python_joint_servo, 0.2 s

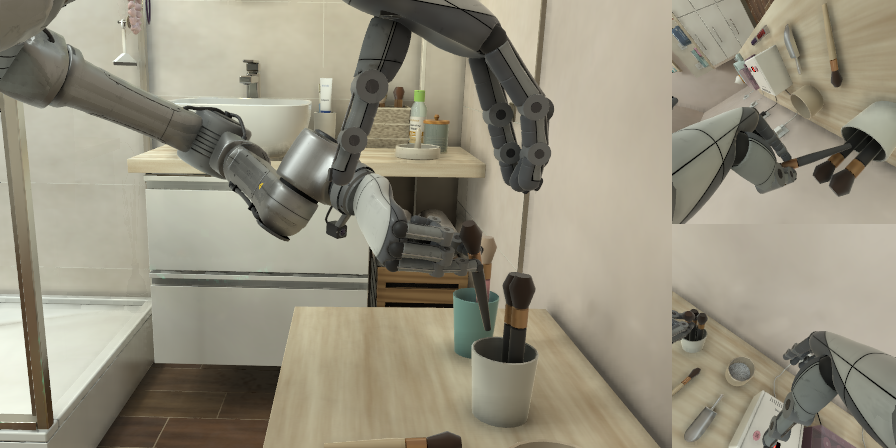R joints 67 56 -46 123 57 -97 71, 640 -180 349, 0 0 -100, 100 0 0, 104, tips 9 -10 133, 25 112 135, 7 113 135, -11 113 131. L joints 49 49 -66 109 6 -27 -33, 723 69 209, 97 -10 -21, 15 95 27, 4, tips 16 -33 134, 18 -59 136, 7 -48 68, -11 -47 61. Torso joints 530. Camera 582 -620 412, -1 97 -23, 100 2 2
right.servo_j([1.175, 0.981, -0.805, 2.147, 1.002, -1.690, 1.241])
right.gripper.move(0.104)
right.move_thumb(0.009, -0.010, 0.133)
right.move_index(0.025, 0.112, 0.135)
right.move_middle(0.007, 0.113, 0.135)
right.move_ring(-0.011, 0.113, 0.131)
left.servo_j([0.848, 0.847, -1.144, 1.899, 0.112, -0.466, -0.584])
left.gripper.move(0.004)
left.move_thumb(0.016, -0.033, 0.134)
left.move_index(0.018, -0.059, 0.136)
left.move_middle(0.007, -0.048, 0.068)
left.move_ring(-0.011, -0.047, 0.061)
torso.move(0.530)

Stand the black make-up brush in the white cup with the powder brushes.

left.servo_j([0.835, 0.840, -1.141, 1.885, 0.102, -0.454, -0.587])
left.gripper.move(0.000)
left.move_thumb(0.017, -0.045, 0.131)
left.move_index(0.020, -0.047, 0.131)
